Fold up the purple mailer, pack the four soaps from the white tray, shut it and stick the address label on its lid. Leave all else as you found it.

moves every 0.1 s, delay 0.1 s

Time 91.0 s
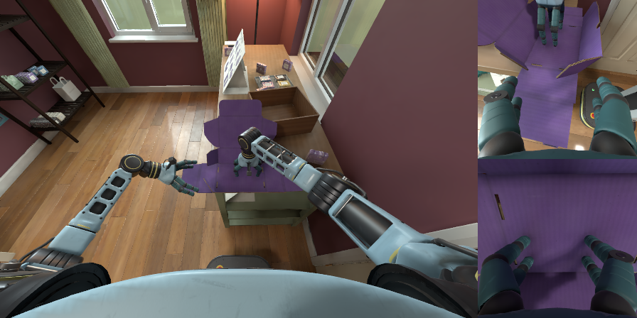C555 R509662346500600500400500500079t518452631i519547631m481548631r481452631e558596289 L451649333577562512515500401112t519566631i519434631m481434631r481567631e399605251 E500554

Ri500503500 L531513521500511502500
Rt500503500i500498500m500496500r500504500 L543514511500506501500
Rt500507500i500491500m500490500r500511500 L552512505500502499500
Ri500489500m500488500r500512500 L557509501
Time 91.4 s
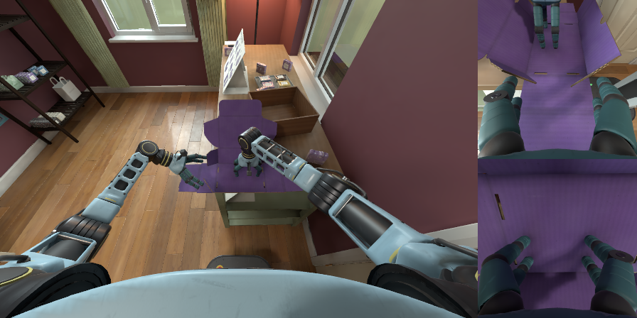C555 R509662346500600500400500500079t519453631i519548631m481548631r481452631e558596289 L459652341577563499499500400112t519566631i519433631m481434631r481567631e407605266 E500554

Rt500506500i500491500m500491500r500509500 L559505500500499498500
Rt500503501i500494501m500495501r500505501 L559503500i500501500
Rt500502501i500496501m500497501r500502501 L554501500t500499500
Rt500501501i500498501m500498501r500501501 L544501500t500499500
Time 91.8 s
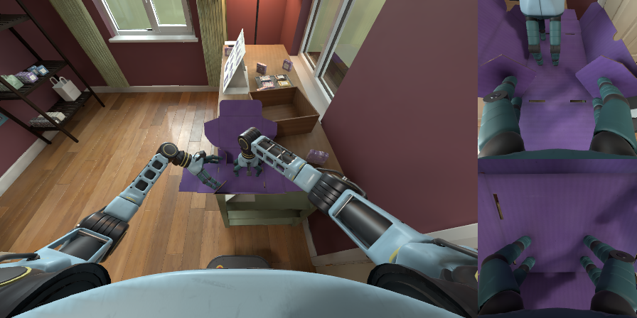C555 R509662346500600500400500500076t519454631i519546631m481545631r481455630e558596289 L477654341579562499499500400112t518567631i519433631m481434631r481567631e416608268 E500554

Ri500498500m500499500 L530501500
Ri500499500r500499500 L517501500
Rt500499500m500499500
Rm500500501
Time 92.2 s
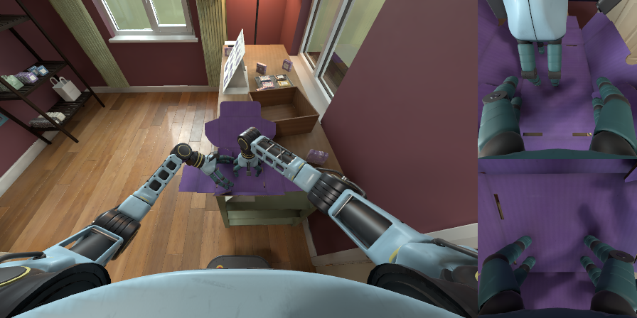C555 R509662346500600500400500500076t519454631i519546631m481545631r481456631e558596289 L489655341579562500500500400112t518566631i519434631m481434631r481566631e421609270 E500554

hold
Rm500501500
Rr500498500 L499500500
Ri500500501 L490500500
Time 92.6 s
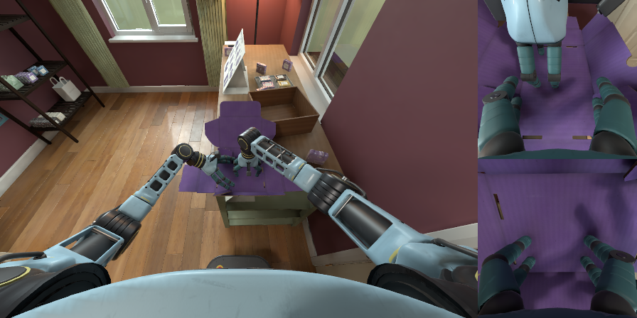C555 R509662346500600500400500500076t519454631i519546631m481545631r481456631e558596289 L489654341579562500500500400112t518566631i519434631m481434631r481566631e421610270 E500554

L477499500r500500499
L461498499
L448496499500500501500t500494500i500506500m500506500r500494499
L439494500500499501500t500488500i500512500m500512500r500488500
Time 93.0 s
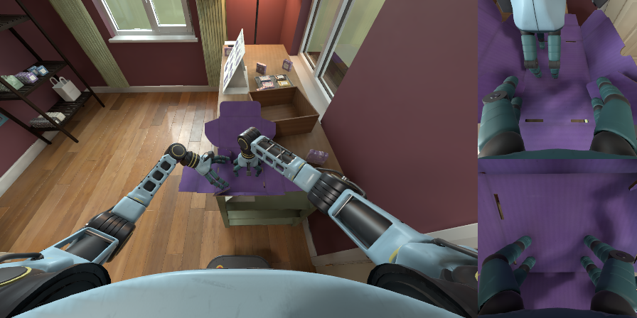C555 R509662346500600500400500500076t519454631i519547631m481546631r481456631e558596289 L481654340579562500500500400112t518566631i519435631m481434631r481565631e418609268 E500554

L435492501500498501500t500489500i500512500m500512500r500488500
L441495499501492499500t500489499i500511499m500511499r500489500
L452498496502487496500t500496500i500504500m500504500r500495500
L469502483503481494500t500496500i500504500m500504500r500496500
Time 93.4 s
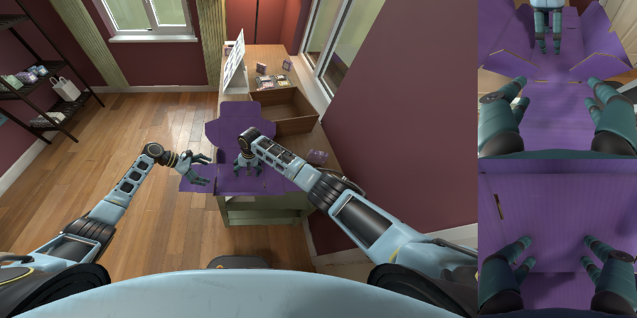C555 R509662346500600500400500500076t519454631i519546631m481546631r481456631e558596289 L461652340579562504505501400086t518551631i519448631m481448631r481552631e409607265 E500554

L485504469503479493500t500494501i500509501m500509501r500490501
L496505456504478492500t500484500i500525500m500525500r500475500
L503505449504477492500t500496500i500506500m500506500r500494500e489501418
L506505446504477491500t500505499i500494499m500494499r500507499e497496416
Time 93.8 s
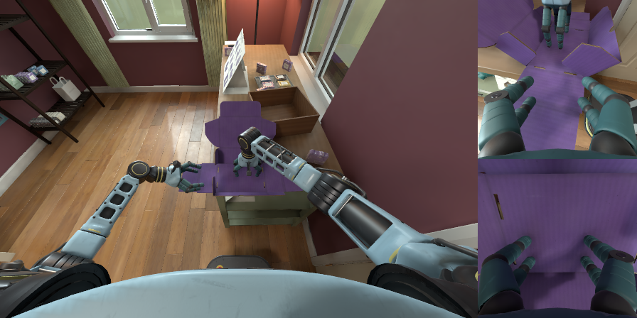C555 R509662346500600500400500500076t519454631i519546631m481546631r481456631e558596289 L455653331580555525528503404062t518541632i519462632m481462632r481537632e402609247 E500554

L508505446503477491500m500488499e506493417
L511506449503477491500
L515508454504477491500
L520510461504477492500
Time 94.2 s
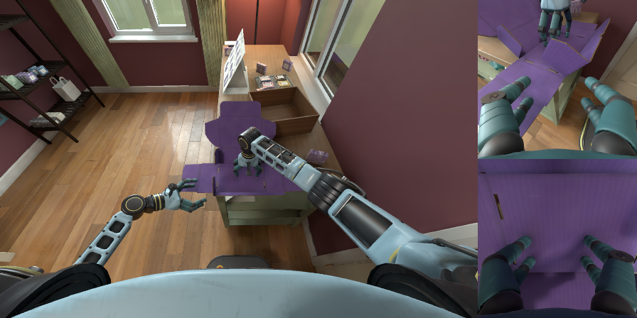C555 R509662347500600500400500500076t519454631i519546631m481546631r481456631e558596289 L457655315575546547551503414080t518548631i519452631m481452631r481548631e403607220 E500554

L523512468504478492500
L521520478504482493500
L516530487504487493500
L510539496504492494500
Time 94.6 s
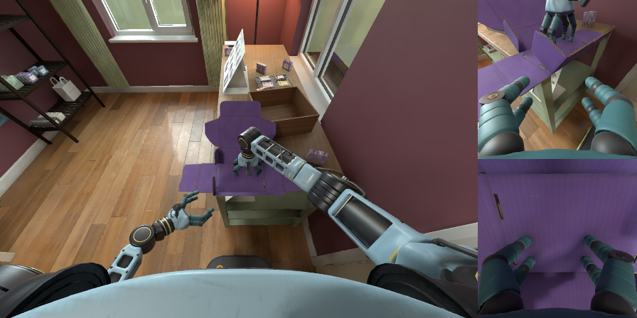C555 R509662347500600500400500500076t519454631i519546631m481546631r481456631e558596289 L463659305566537565570501429081t518549631i519452631m481452631r481549631e416606202 E500554

L506542502504495495500
L504534510503498496500
L502524516502499498500
L502513521
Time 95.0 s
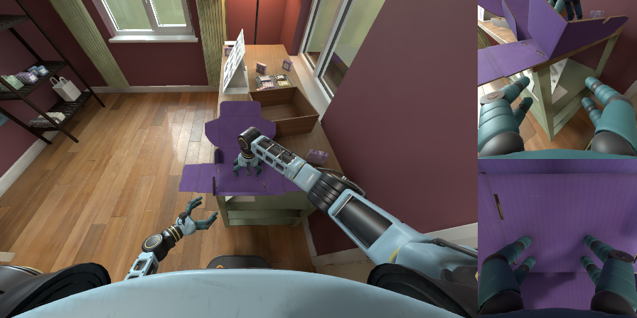C555 R509662347500600500400500500076t519454631i519546631m481546631r481456631e558596289 L465671306564530570574500433081t518549631i519452631m481452631r481549631e429611203 E500554

L501506523
L501497521500500500500
L500489517
L502477511499500501500
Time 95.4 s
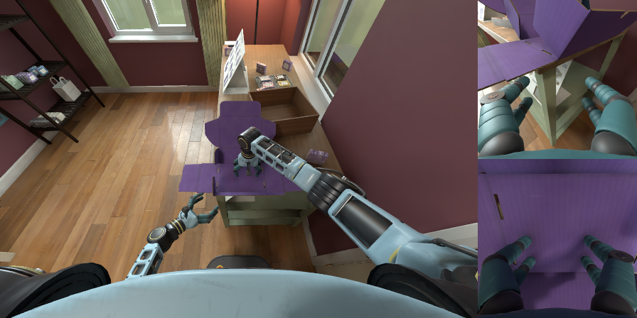C555 R509662346500600500400500500076t519454631i519546631m481546631r481456631e558596289 L465673313564529571574500433081t518549631i519452631m481452631r481549631e430614210 E500554

L506466506497501503500
L513460505493502506500
L521459504491503509500i500499500
L529463506489504510500e477496507
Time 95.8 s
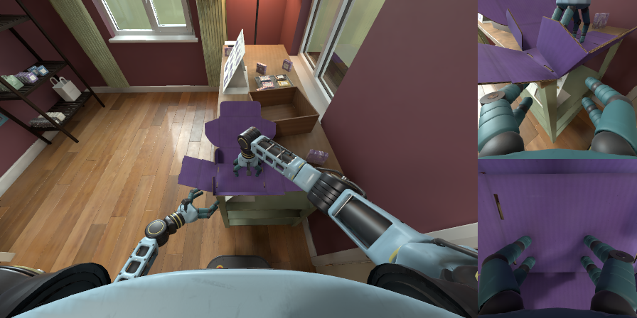C555 R509662347500600500400500500076t519454631i519546631m481546631r481456631e558596289 L467663315564535568573500432080t518549631i519452631m481452631r481549631e423613209 E500554

L534470508489503511500i500499500e506505508
L533480508490502510500
L527489507493501508500
L518495504
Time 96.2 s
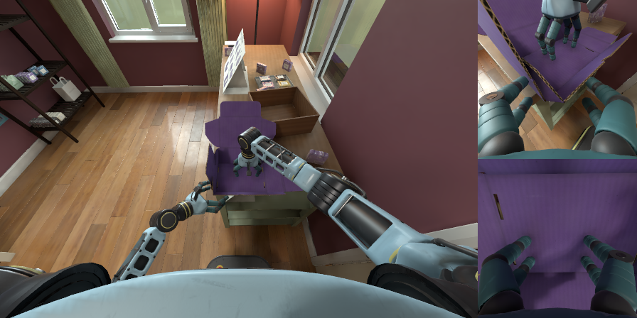C555 R509662347500600500400500500076t519454631i519546631m481546631r481455631e558596289 L477654316561550561571500429083t518549631i519450631m481452631r481549631e421613211 E500554

hold
Li500503500
Li500504501
hold
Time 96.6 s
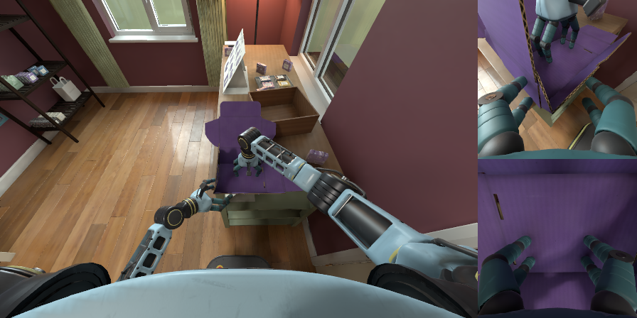C555 R509662347500600500400500500076t519454631i519546631m481546631r481455631e558596289 L480653317560553560571500429084t518549631i519448630m481452631r481549631e425614212 E500554

L502502501t500500501i500505501
hold
Li500506501
Lt501499500i500506501
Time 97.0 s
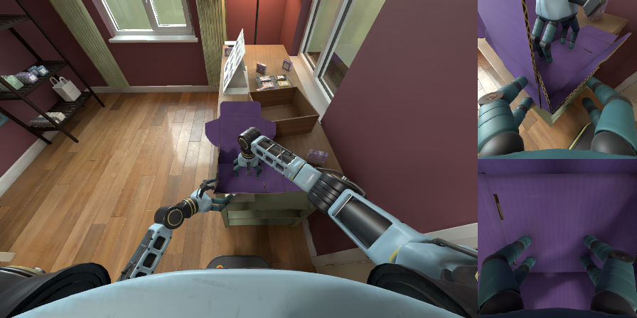C555 R509662347500600500400500500076t519454631i519546631m481546631r481455631e558596289 L480653317560553560571500429084t518549632i519449631m481452631r481549631e425614212 E500554

Li500507501
hold
hold
Li500507501
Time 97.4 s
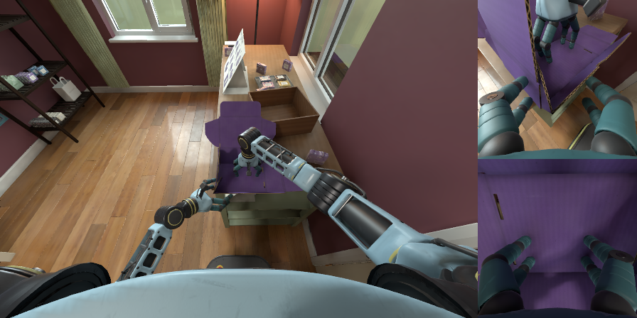C555 R509662347500600500400500500076t519454631i519546631m481546631r481455631e558596289 L480653317560553560571500429083t519549631i519450631m481452631r481549631e425614212 E500554

hold
L499502500t500503500i500503501m500496500r500504500
L489503501t500504500
L476506499i500502501r500503500
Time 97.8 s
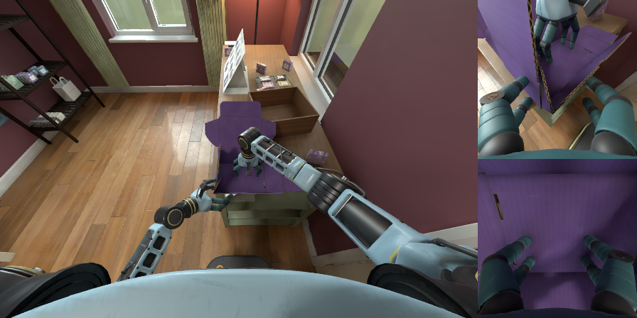C555 R509662347500600500400500500076t519454631i519546631m481546631r481455631e558596289 L480653317560552560571500429083t519550631i519450631m481451631r481549631e425614212 E500554

L463510493
L459512484i500501500
L466509474t499500500i500500499
R504507499500501500500 L478503469499501502500t499493500i500507499m500508500r500491500
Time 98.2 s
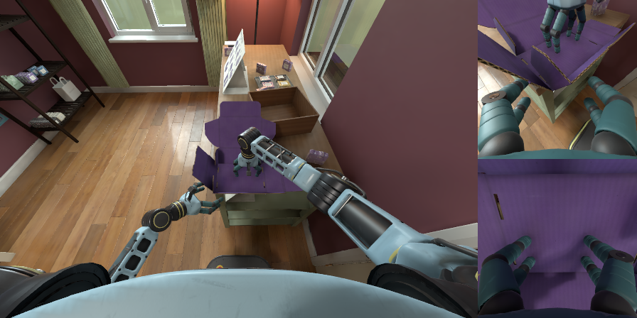C555 R509662346500600500400500500076t519454631i519546631m481546631r481455631e558596289 L469656314561553560570500429085t519553631i519451632m481448631r481552631e417611211 E500554

R505496499499504502500t500498501i500502500m500502501r500497501 L491495474496502505500t500489500i500510500m500512500r500488500
R507482499497508504500t500496501i500504500m500504501r500494501 L500487485493503510500t500489500i500510500m500512500r500488500
R508461500495513506500t500495500i500504500m500505500 L506481497490505514500t500491500i500505500m500505500r500495500
R510446500494517508500t500499500i500501500m500501500r500498500 L507477504488506517500t500496500i500504500m500505500r500495500
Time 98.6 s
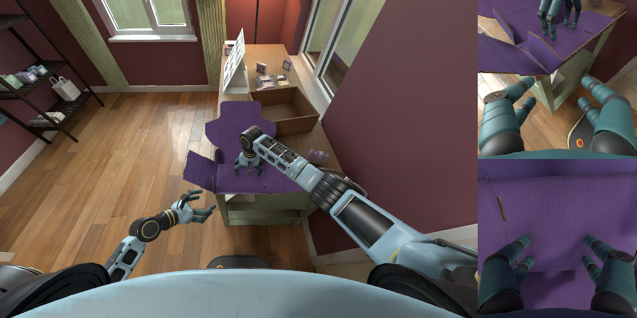C555 R510659346497600498400497505081t518451632i519548631m481549632r481452631e559596288 L465654306559559556568501427066t519542631i519460631m481459631r481541631e412605203 E500554

R513445500493520509500 L506475508487506519500t500499500i500502500m500502500r500497500
R518455501492521510500t500501500 L505474510486506520500t500493499i500514499m500514499r500486499
R524471502492522510500 L506474510486506520500t500498500i500503500m500503500r500497500
R530486503491522510500 L507475511485506520500i500498500m500499500r500501500
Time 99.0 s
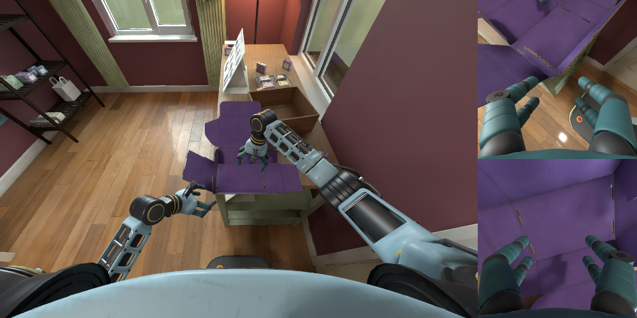C555 R514643346486599492404489527082t518451631i519549631m481549631r481451631e565595289 L467647308548577542563504422053t518536631i519467631m481466631r481534631e414611212 E500554

R533496504491522510500 L507475511485507520500t500502500i500494500
R534501504492521510500 L510476513485507520500m500497500
R534503504492521510500 L516479521486507520500
R533504504492521509500 L524483530486507519500
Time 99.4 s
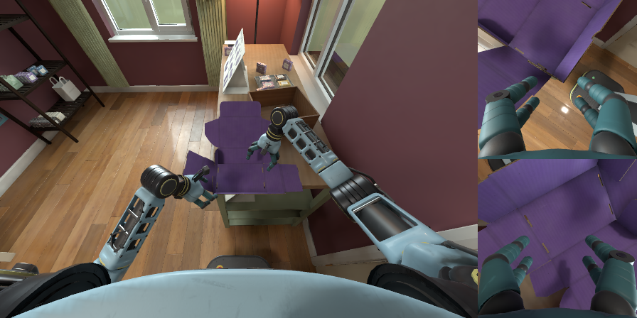C555 R523641347472595488416482551082t518451631i519549631m481549631r481451631e572596286 L469639312531591525556504417058t518537631i519463631m481463631r481537631e416616232 E500554

R533504504492521509500 L533488542487507518500
R533504504492522510500 L539493549488507517500
R533504503492522510500 L543496554489506516500
R532504503492521510500 L542502552490505514500
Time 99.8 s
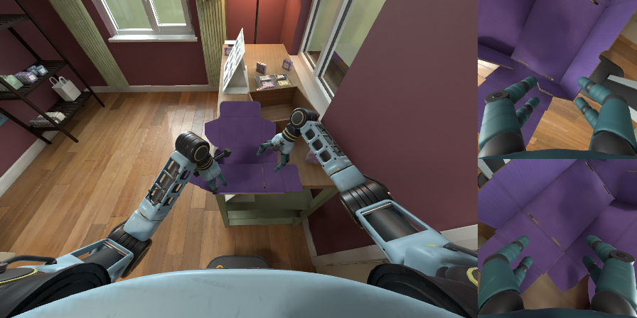C555 R532642348461591487430479568082t518451631i519549631m481549631r481451631e577598282 L477637323515598511550502413058t518537631i519463631m481463631r481537631e428615261 E500554

R532504503492521510500 L534514544493504511500
R532503503492521510500 L524530533495503508500
R532503503492522510500 L512547522
R531503502492521509500 L505556514
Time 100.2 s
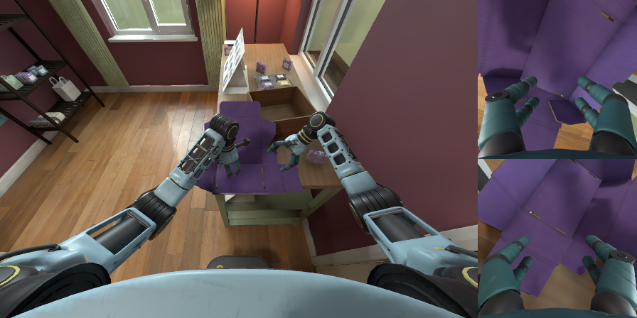C555 R544644350446584491454480587082t518451631i519549631m481549631r481451631e581599279 L489642339500600499545500411059t518537631i519463631m481463631r481537631e443605279 E500554

R531504503492521509500 L501556508
R528505505492521509500 L499548504
R522508509492522510500 L499537501
R513512514492522510500 L499526500
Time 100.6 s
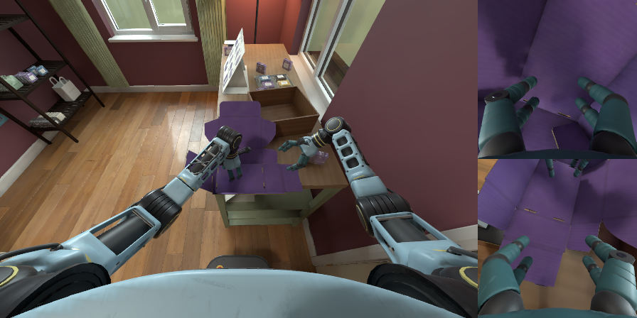C555 R553645352436577498478485596082t518451631i519549631m481549631r481451631e585599276 L490658342499600499545500411059t518537631i519463631m481463631r481537631e446604280 E500554

R501517519492522510500 L499516499
R491520523492521509500
R485522526493521508500
R484521526495520506500
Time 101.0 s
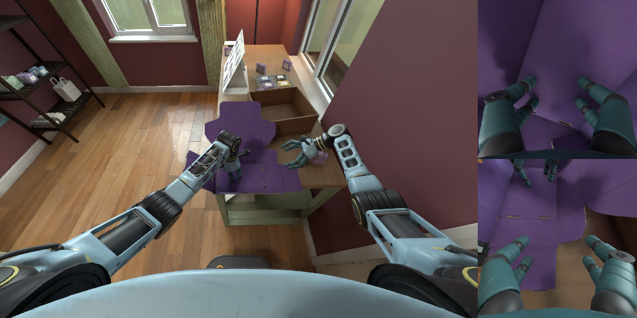C555 R554650359428569507503493600082t518451631i519549631m481549631r481451631e583598280 L490662343500600500545500411059t518537631i519462631m481462631r481537631e447605280 E500554

R486517521497518504500
R490512515498514502500
Lr500501501
hold
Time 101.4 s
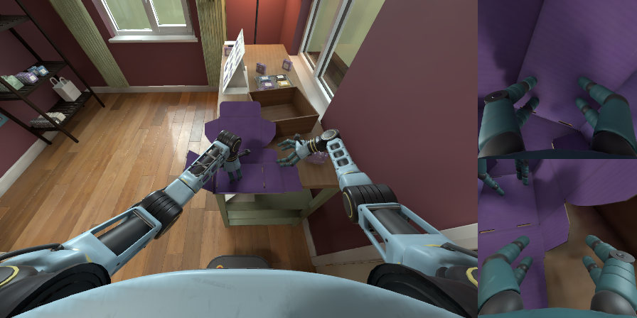C555 R550655365427566518522498597082t518451631i519549631m481549631r481451631e578597283 L490662343500600500545500411059t518538631i519463631m481463631r481537631e447605280 E500554

R499501502
Lt501500501i500500501
hold
hold
Lm500500501
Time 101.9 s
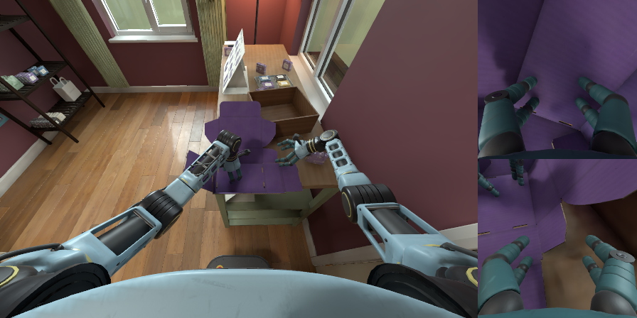C555 R550656366427566520524498597082t518451631i519549631m481549631r481451631e577597284 L490662343500600500545500411059t518538631i519463631m481463631r481537631e447605280 E500554

hold
hold
R499500501 Lt500499501
hold
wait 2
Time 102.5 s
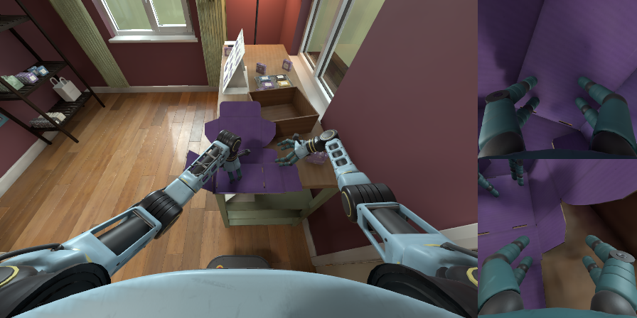C555 R550656366427566520524498597082t518451631i519549631m481549631r481451631e577597284 L490662343500600500545500411058t519538631i519463631m481463631r481537631e447605280 E500554

R490500495499499501500 Lt500499500m500499500
R481499488498498502500 Li500499500r500502500
R478500475498497502500
R483500463499498502500
R489500453
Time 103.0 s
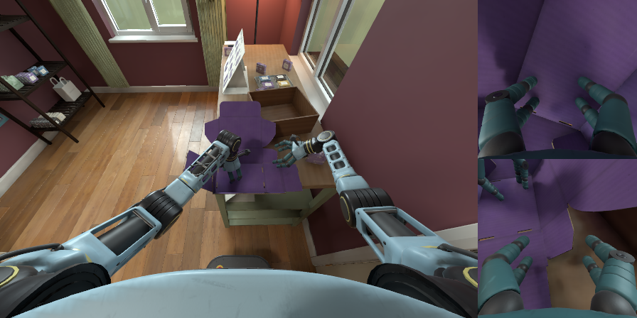C555 R546656363426565517523499597082t518451631i519549631m481549631r481451631e577601280 L490662343500600500545500411059t519538631i519463631m481463631r481537631e447605280 E500554

R491499448e517529444
R485501446i500492501
R476503448i500483503
R463505458497498501500i500474505 Lt501499500
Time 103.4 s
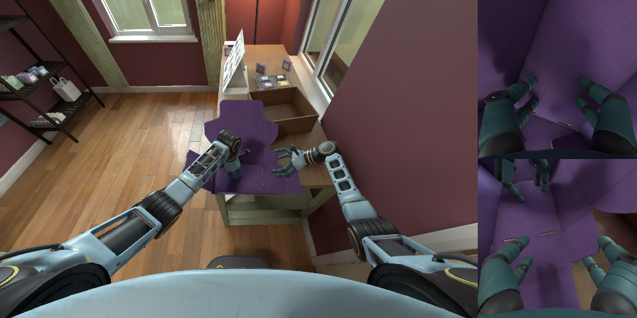C555 R543655351426564519523498597099t518451631i519566627m481549631r481451631e581611263 L490662343500600500545500410058t518538631i519463631m481462631r481538631e447605280 E500554

R453507469i500466508m500496500 Lt501499500
R456501487i500475503m500498500 Lr500499500
R467500496i500483501
R489499501
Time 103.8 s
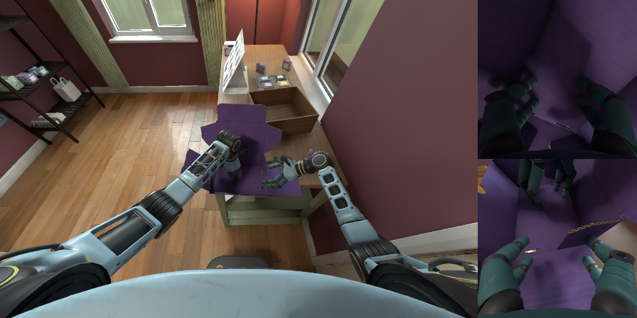C555 R531655338425564517522499597078t518451631i519545631m481549631r481451631e579615253 L490662343500600500544500410059t519538631i519462631m481462631r481539631e447605281 E500554

R512498503i500495500 Lr500498500
R536498502i500501501
R552498498i500505501
R557499488i500508500 Lm500500501r500497500
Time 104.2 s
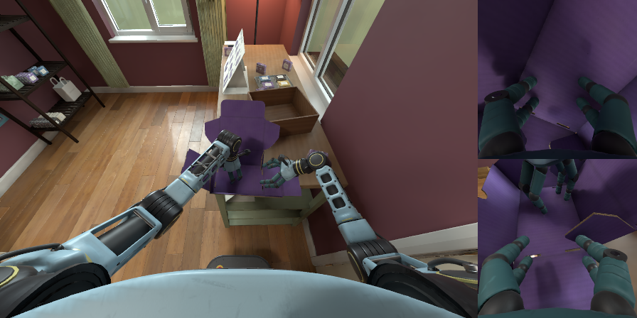C555 R531655338425564516522500598068t518451631i519535632m481549631r481451631e580614254 L491662343500600500544500410059t519538631i519462631m481462631r481539631e447605281 E500554

R554499476i500510499
R545499461i500509499
R536498448i500507499 Lr500496501
R527498441500503500500
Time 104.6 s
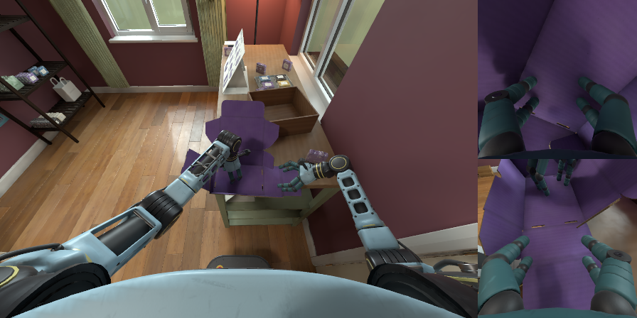C555 R549654332425564517522500598078t518451631i519544632m481549631r481451631e588612247 L490662343500600500544500410059t519538631i519462631m481462631r481539631e447605281 E500554

R518499440500506501500 Lt500498501i500500501
R504501446501512502500 Lm500501500r500496500
R491503454501517503500
R481504461501521504500 Lr500496500
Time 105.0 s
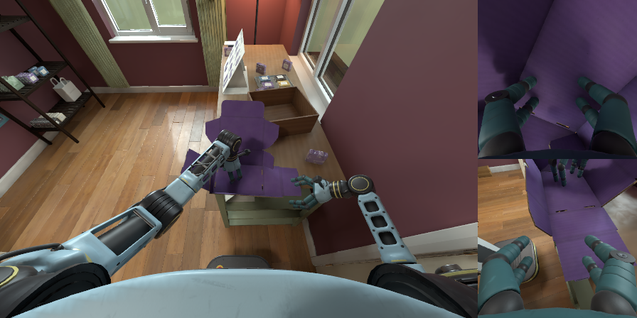C555 R556654314426563522528499596081t518451631i519548631m481549631r481451631e592610226 L490662344500600500544500410059t519537631i519462631m481462631r481538631e447604281 E500554

R477504465501523504500
R477503467501524504500
R476503470501522504500
R471502478501518503500e457488458 Lm500502500
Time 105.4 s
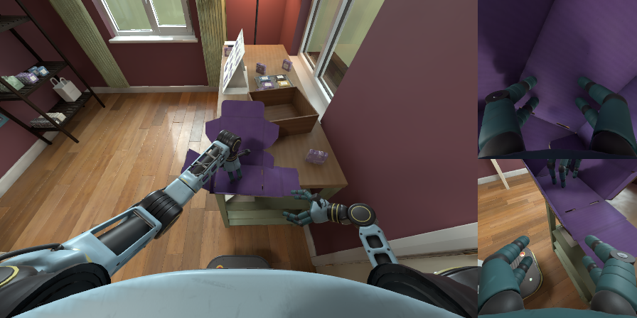C555 R550655302431560540550500587081t518451631i519548631m481549631r481451631e582608205 L490662344500600500545500410059t519537631i519462631m481462631r481537631e447605281 E500554

R466502489501512502500 Lt500499500
R467501505501507501500 Li500501500
R473500521
R482500535
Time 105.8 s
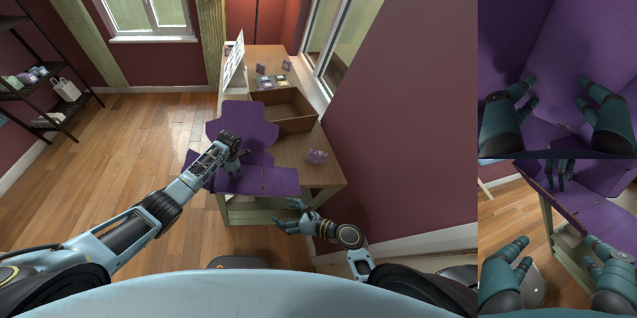C555 R541656297437557552564500577081t518451631i519548631m481549631r481451631e570605195 L491661344500600500545500410059t519537631i519462631m481462631r481537631e447605281 E500554

R486500545
R482501548i500495501
R475501546i500493502 Lm500503500r500498500
R465501536
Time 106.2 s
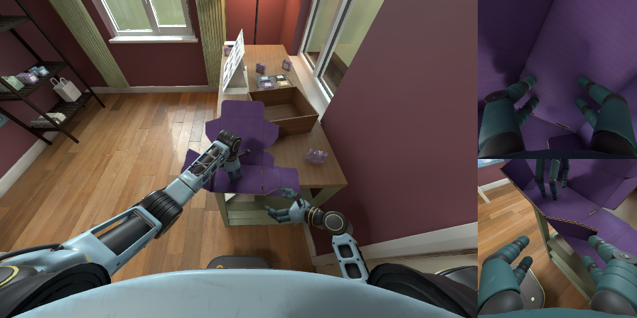C555 R536656307438557554565500576086t518451631i519553630m481549631r481451631e568612205 L490662344500600500545500410059t519537631i519462631m481462631r481537631e447605281 E500554

R458500525i500494501
R460500512i500494501 Li500501500
R467499504 Lt500499500
R479500500
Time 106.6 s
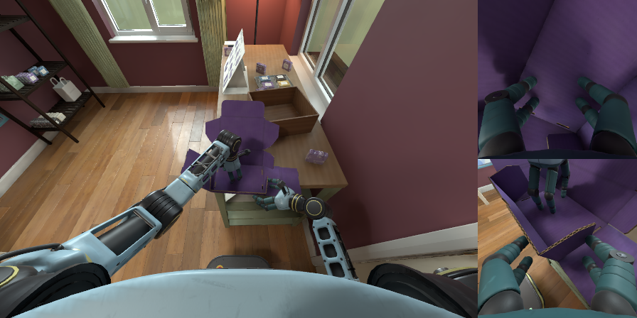C555 R524656318437557553565500576081t518451631i519548631m481549631r481451631e563617214 L490662343500600500544500410059t519538631i519462631m481463631r481538631e447605281 E500554

Lt500499500i500501500
Ri500499500
hold
Ri500500499
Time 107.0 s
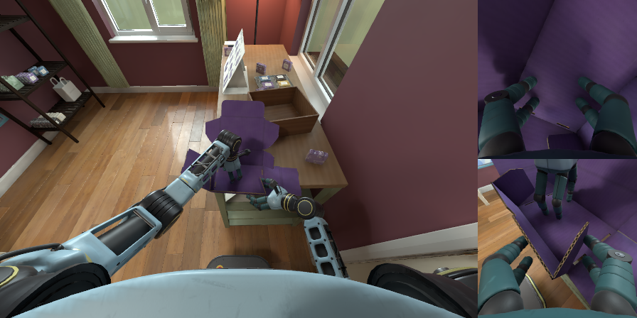C555 R519656318438557553565500576079t518451631i519546632m481549631r481451631e561617214 L490662344500600500544500410059t519538631i519463631m481463631r481538631e447604281 E500554

Lm500502500r500497500
R499500501i500501499
hold
Ri500501500 Li500501501
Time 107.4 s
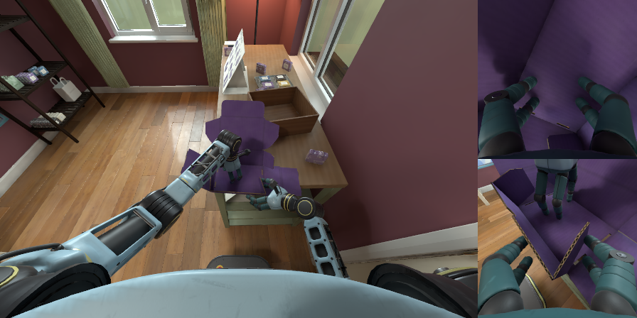C555 R519656318437557553565500576080t518451631i519547631m481549631r481451631e561617214 L490662344500600500544500410059t519538631i519463631m481463631r481538631e447604281 E500554

Ri500501500
R499501501
Ri500501500 Lt500499501r500496501
hold
Lm500501501
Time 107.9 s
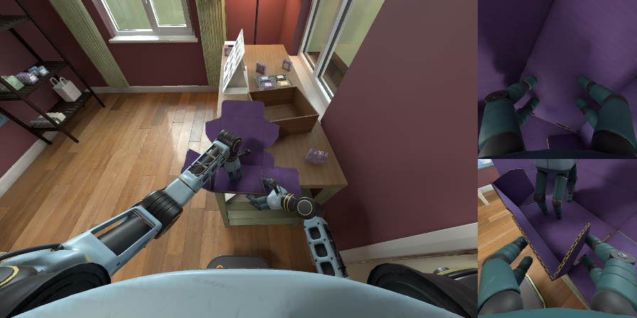C555 R519656318437557553565500576082t518451631i519549631m481549631r481451631e561617214 L490662344500600500544500410059t519538631i519462631m481463631r481538631e447605281 E500554

Ri500500501
R505499500 Lt500499500
R515496498e505498496
R528492495
R541489493
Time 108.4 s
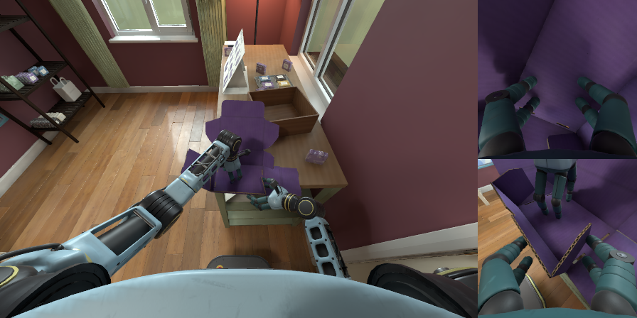C555 R520655318437557553565500576083t518451631i519550631m481549631r481451631e561617214 L491661344500600500545500410059t519537631i519462631m481464631r481537631e447604281 E500554

R551487493499497500500t500487500i500513500m500513500r500487500 Lm500499500r500497500
R558485497499492499500t500483500i500517500m500518500r500483500
R557484503499486498500 Li500502500
R553484511499481498500i500507499
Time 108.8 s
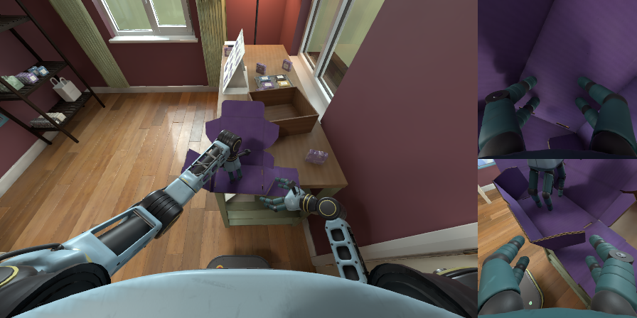C555 R535652316436558551563500578103t518440632i519559632m481558632r481442632e570615212 L491662344500600500545500410059t519537631i519462631m481463631r481537631e447604281 E500554

R541488519499477497500 Lr500497500
R526493529499476497500
R513498536499476497500 Lm500499500
R504502541499476497500
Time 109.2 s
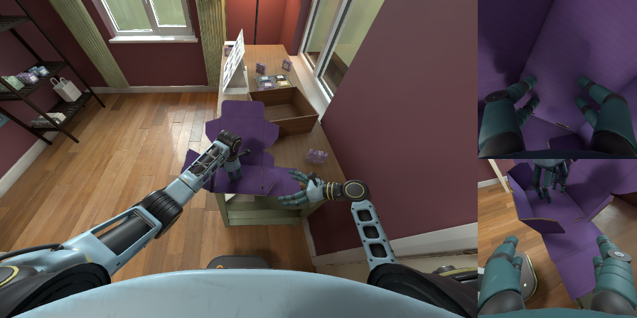C555 R549648320428560534543500590112t518434631i519566631m481567631r481434631e585614225 L490662344500600500545500410059t519537631i519462631m481463631r481537631e447605281 E500554

R500504543499476497500
R498505543499476496500 Lr500497500
R492506538499479497500 Lm500498500
R482510530500484497500
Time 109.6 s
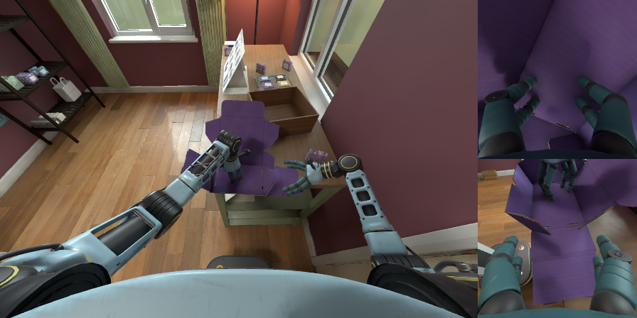C555 R550649332423562513516500599112t518434631i519566631m481567631r481434631e588612249 L490662343500600500545500410059t519537631i519462631m481463631r481537631e447605281 E500554

R469513520500489499500 Li500502500
R457514511
R448512505500498501500 Lm500497500
R443509501500500501500
